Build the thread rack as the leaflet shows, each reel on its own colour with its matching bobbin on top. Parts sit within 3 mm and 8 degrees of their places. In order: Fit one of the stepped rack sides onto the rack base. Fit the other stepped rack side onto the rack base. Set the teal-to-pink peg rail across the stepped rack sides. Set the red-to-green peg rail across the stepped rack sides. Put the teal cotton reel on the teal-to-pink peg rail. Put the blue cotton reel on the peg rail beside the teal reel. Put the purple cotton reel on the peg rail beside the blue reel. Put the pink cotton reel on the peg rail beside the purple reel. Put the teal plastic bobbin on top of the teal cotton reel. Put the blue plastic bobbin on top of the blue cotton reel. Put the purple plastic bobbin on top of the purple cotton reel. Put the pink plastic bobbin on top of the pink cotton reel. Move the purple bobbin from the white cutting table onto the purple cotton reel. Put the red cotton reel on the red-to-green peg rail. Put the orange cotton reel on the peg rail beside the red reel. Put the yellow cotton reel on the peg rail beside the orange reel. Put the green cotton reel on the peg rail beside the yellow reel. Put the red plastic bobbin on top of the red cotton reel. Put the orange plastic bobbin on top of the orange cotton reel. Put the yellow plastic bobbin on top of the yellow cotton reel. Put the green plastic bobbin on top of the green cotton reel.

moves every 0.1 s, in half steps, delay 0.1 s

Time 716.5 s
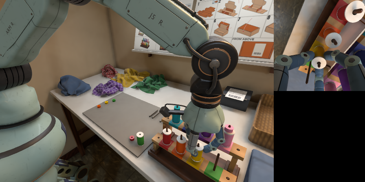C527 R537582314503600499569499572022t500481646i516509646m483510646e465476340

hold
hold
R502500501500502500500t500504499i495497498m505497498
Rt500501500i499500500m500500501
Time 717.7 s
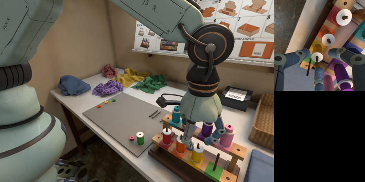C527 R532573318503600499570499571043t500471646i525515646m474514646e457466344

R427468560
R421486563501500503500
R422514562
R426536559
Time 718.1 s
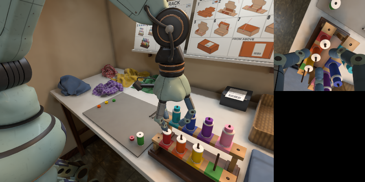C527 R516568331503600499570499571043t500470646i526515647m474514646e446454352

R432556555501498503500
R437566553
R445572544501500503500
R456570535
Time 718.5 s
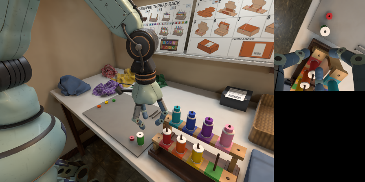C527 R502580342502600499569499572043t500470646i526515647m474514646e445454357

R472562523
R489548510
R497528503
hold
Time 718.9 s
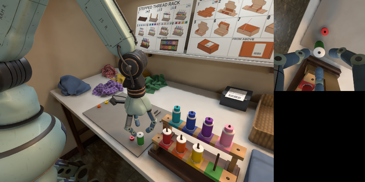C527 R497592346501600499570499572043t500470646i526515647m474514646e449458358

hold
hold
R501516498t500504500i496497500m504498500
R501530498
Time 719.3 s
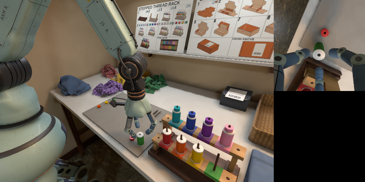C527 R497594346501600500570499572042t500471646i525515647m475514646e450458358

R501530498t500504500i496497500
R500524500t500504500i496498500m504498500
R500512500t500504500i496498500m504498500
R500504500t500504500i496498500m504498500
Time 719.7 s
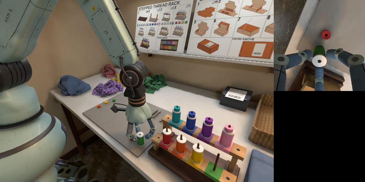C527 R497599346501600500570499572031t500477646i520511647m480512646e454461357

Rt500504500i496498500m504498500
R500496500t500504500i496498500m504498500
R500478500t500499500i499500500m504498500
R503456497t500501500i498498499m501499500
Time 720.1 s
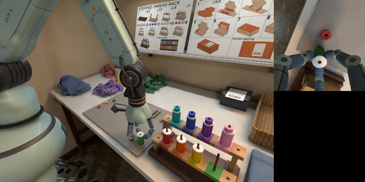C527 R497597346501600500570499572025t500479647i518511647m483510647e452460357

R511432485t500504498i494496497m505497497
R521420472t500509497i489494495m508495496
R533418456t500507497i491495496m507496496
R541426444t500507497m507496496
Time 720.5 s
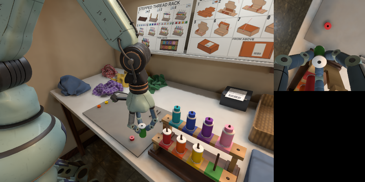C527 R501581340502600500570499572023t500480646i516510647m484509646e445454356

R547436433t500506498m507497497
R553444430i492494496m508496497
R557450427t500507497i491493495m509495496
R560454428i492494496m508496497
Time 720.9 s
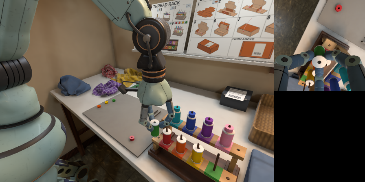C527 R512568325501600500570499572023t500480646i517510647m484509646e445454349

R566460431m507496497
R572466436t500508497i490494495m508495496
R583478443i489493494m510494495
R587492453
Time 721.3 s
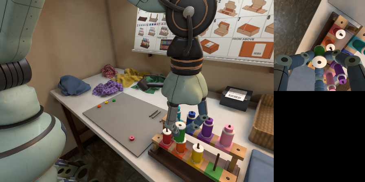C527 R528560312501600500570500572022t500480646i516510646m484509646e454463341

R586504464i490493495m510495495
R580510472t500509496
R560518483
R532520492
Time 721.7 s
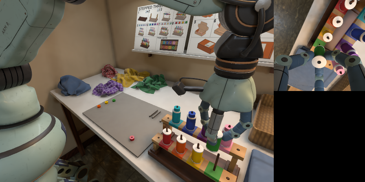C527 R544562306500600499570500572022t500480646i516510646m484509646e465479335

R512512497
R503504499
hold
hold
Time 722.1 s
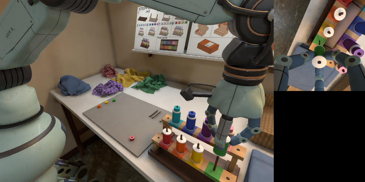C527 R546564305501600499570500572022t500480646i516510646m484509646e466481335

R502504501
R502508501
R502512501501500503500
R500516500
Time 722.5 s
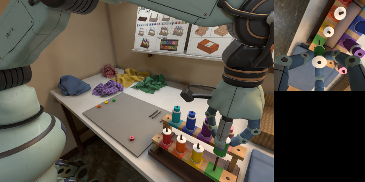C527 R546566305500600500570500572022t500480646i516510646m484509646e467482335

R501526498
R500536500
R500544500
R500548500
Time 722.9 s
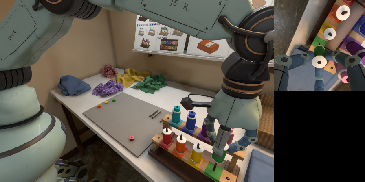C527 R546573305500600500570500572022t500480646i516510646m484509646e468485334

R500546500
R500538500
R500528500i490492495m509495496
R500520500
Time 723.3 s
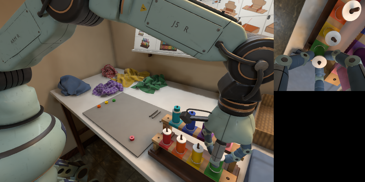C527 R546581305500600500570500572022t500480646i517510646m484509646e470488334

R500510500
hold
hold
Rt500504498i495496498m504497498
R500500500500502500500t500499500i499500500m500499500
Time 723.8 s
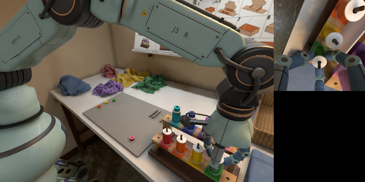C527 R546583305500600500570500572022t500480646i517510646m484509646e470489334

R500498500t500498500i502501500m498501500
R500494500t500496500i504502500m497502500
R500476500t500494500i507504500m494504500
R497454503m494504500
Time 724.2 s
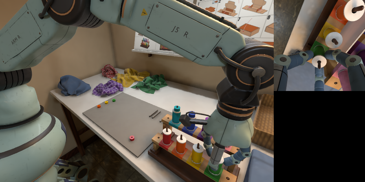C527 R546582305500600500570500571028t500477646i519511647m482510646e470488334

R479444508i504502500
R456444515i501501500
R432450524500500500500
R415458532
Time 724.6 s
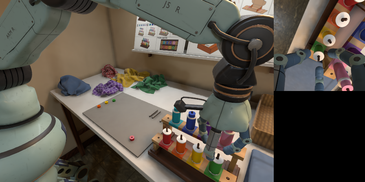C527 R539570308501600500570500571039t500472646i524514647m476514646e462473338

R408474540
R407492551
R416512561
R422528566
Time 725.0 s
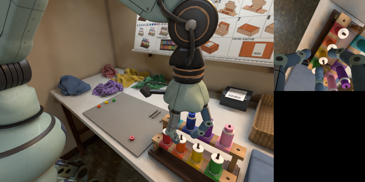C527 R520566317501600499570500571039t500472646i524514647m476514646e449458346

R430540569500498500500
R432546573
R437552573
R440558572
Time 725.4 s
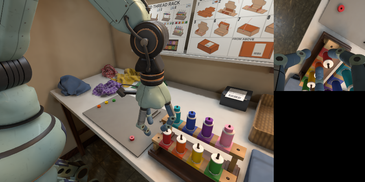C527 R506574330502600499570499572039t500472646i524514647m476514646e444453351

R443562569
R446566568
R452570559
R461572548
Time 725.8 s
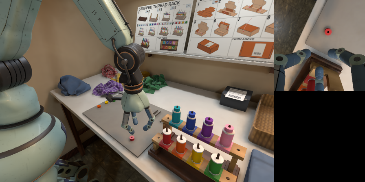C527 R492589347501600499570500572039t500472646i524514647m476514646e446455359

R476564529
R491550511
R497528501
R500508500
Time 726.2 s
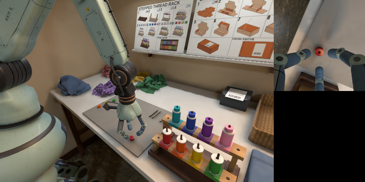C527 R488602352501600500570500572039t500472646i524514647m476514646e452460361

hold
hold
R500512500t500505500i495497499m504498500
R500522500
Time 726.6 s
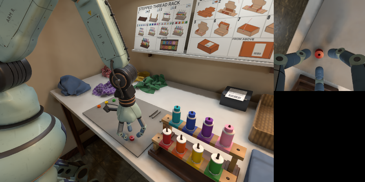C527 R488602352501600500570499572039t500472646i524514647m476514646e453461361

R502522501t500505500i495497500
R500518500t500505500i496498500m504498500
Rt500505500i496498500m503498500
Rt500505500i496497500m503498500
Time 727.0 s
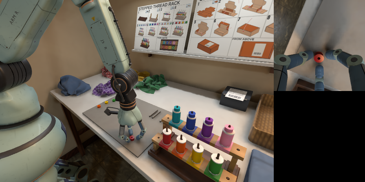C527 R488607352501600500570499572027t500479647i518511647m481511646e456464361

R500500500t500505500i496497500m504498500
Rt500505500i496498500m504498500
Rt500505500i496498500m504498500
R500496500t500501500i499500500m500499500
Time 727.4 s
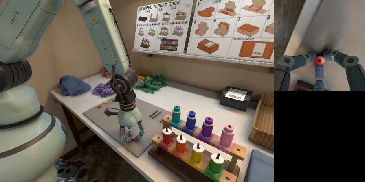C527 R488607352501600500570499572018t500485647i514508647m484510647e456464361

R500480500t500503498i495497497m504497497
R503460497t500506496i491494494m509494495
R513438490t500508495i489493493m511494494
R527424484t500508496i490494495
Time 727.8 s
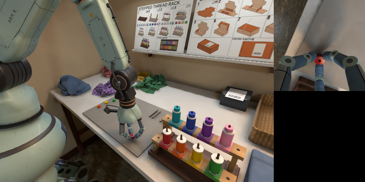C527 R488601352501600500570499572015t500485646i513507646m485509646e450458360

R541424472
R554428463i491495496
R560436459
R565440457
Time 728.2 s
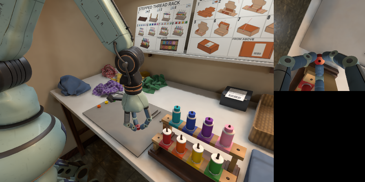C527 R498584345501600500570499572015t500486646i513507646m485509646e445454357

R567448453
R570454452
R563464458
R550476466
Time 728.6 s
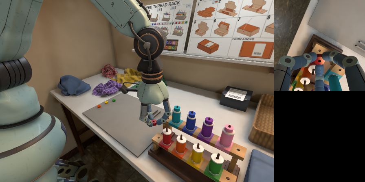C527 R512573336501600500570500572015t500486646i513507646m485509646e448456353

R535492476
R519506487
hold
hold
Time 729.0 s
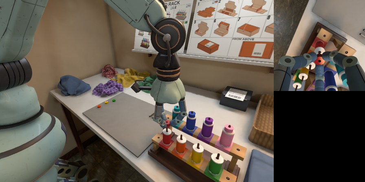C527 R519572331501600500570500572015t500486646i513507646m485509646e451459351

hold
R500502500
hold
R500502500
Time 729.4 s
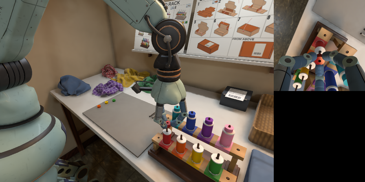C527 R519572331501600500570500572015t500486646i513507646m485509646e451459351

R497506501i490495495
R497510503
R499512502
R500512500
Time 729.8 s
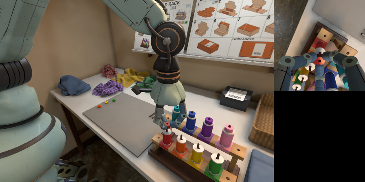C527 R518574331501600499570499572015t500486646i513507646m485509646e451459351

R500514500
R500514500
R500514500
R499512502
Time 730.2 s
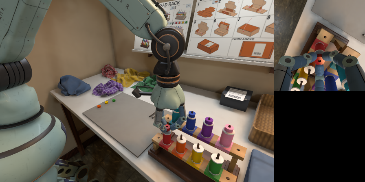C527 R519576331501600500570500572015t500486646i513507646m485509646e453461351

R499510502
R500506500
Rm509493495
hold
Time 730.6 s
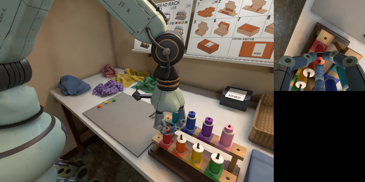C527 R519578332501600500570500572015t500486646i513507646m485509646e453461351

hold
Rt500504499i495498498m505497498
R500500500500502500500t500501500i501500500m500501500
R503498499t500498500i502501500m498502500
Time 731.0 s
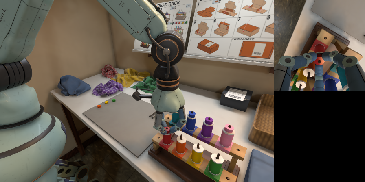C527 R519578332501600500570499572015t500485646i513507646m484508646e453461351

R504496500t500496500i504502500m497502500
R501484503t500490500i508505500m493504500
R494474508t500490500i508505500
R476482524t500493500m496502500
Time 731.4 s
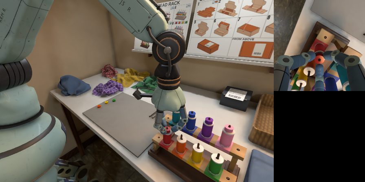C527 R519576332501600500570499571028t500479646i518510646m480512646e452460351

R459494543
R443502564
R432506575
R427510579
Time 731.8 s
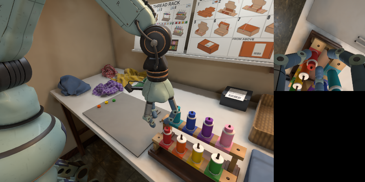C527 R511575340501600499570499571036t500474646i523513646m478513646e446455356

R427512579
R428512577
R426514578
R426516577
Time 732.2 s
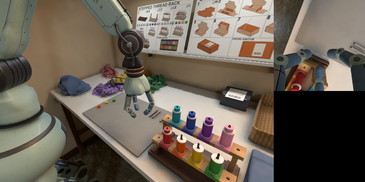C527 R493577360502600499570499571036t500474646i523513646m478513646e435448365

R429516576
R428516577
R427518579
R429520576
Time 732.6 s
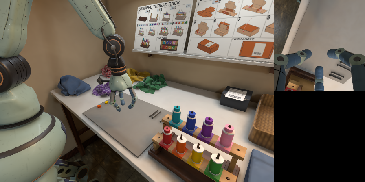C527 R477581376502600499570499571036t500474646i523513646m478513646e429445372

R429522576
R428522577
R431522576502498501500
R431524576
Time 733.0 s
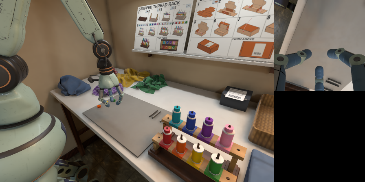C527 R461586393502600500570499571036t500474646i523513646m478513646e425446380

R431528576
R431530576
R431532576
R439534567
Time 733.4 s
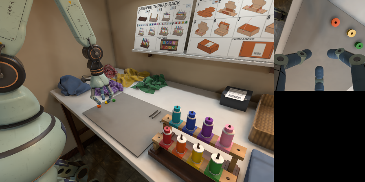C527 R445592409502600500570499572036t500474646i523513646m478513646e422449391

R451538557
R469542534
R487538514
R497524503
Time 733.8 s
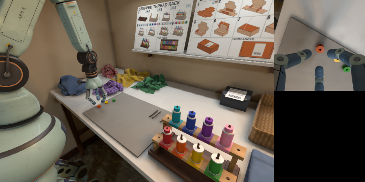C527 R436600419501600500570499572036t500474646i523513646m478513646e424455401

hold
R500500500
hold
R500502500t500505500i496498500m503498500
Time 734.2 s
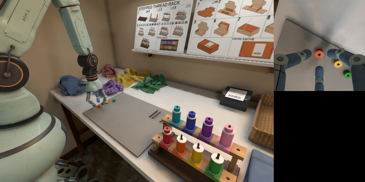C527 R436602419501600501570499572036t500474646i523513646m478513646e424455402

R500512500
R500520500
R499520502t500505500i496498500m503498500
R499516502i496498500m503498500
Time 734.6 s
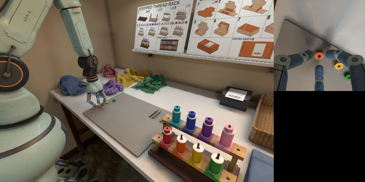C527 R436605419501600501570499572028t500479646i519511646m480511646e426458404

R498510499t500504500i496498500m503498500
Rt500505500i496498500m503498500
Ri496497500m503498500
R503496499t500505500i496497500m503498500
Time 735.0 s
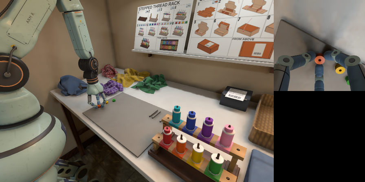C527 R436607419501600501570499572019t500484647i515509647m483509646e427459405

R503480497t500501500i499499500m501500500
R508464493t500504498i495497497m504498498
R523454473t500507496i491495494m509495495
R542454455t500509495i489494493m511494494
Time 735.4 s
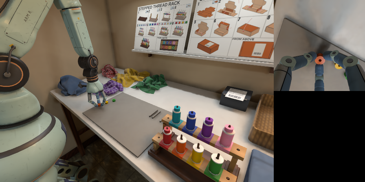C527 R438602418501600501570499572016t500486647i514508647m484509646e425454399

R555454441t500508496i490494495
R563456432m510494495
R568458427
R568460425i490495495
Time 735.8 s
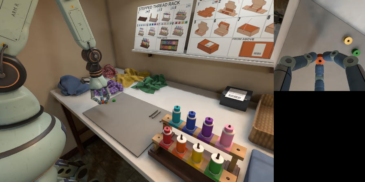C527 R450592405501600501570499572015t500486646i514508646m485509646e425447385

R568462425
R570464426
R571466424
R571468424
